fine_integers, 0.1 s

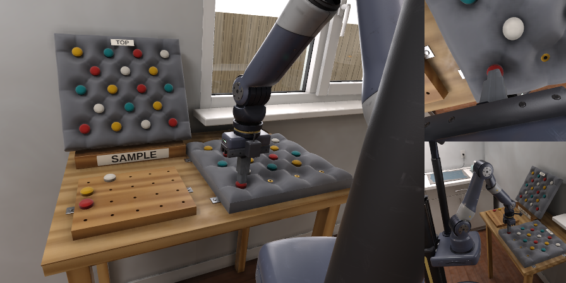R 386 177 31, 0 1 -100, 37 -93 -1, 0. Base. Camera -195 273 359, 93 -2 -37, -1 -100 5
38635,17703,3106,-30810,-5843,-37,0,0,0,0

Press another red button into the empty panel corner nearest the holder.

38631,17784,3895,-30808,-5843,-19,36,11,-9,1
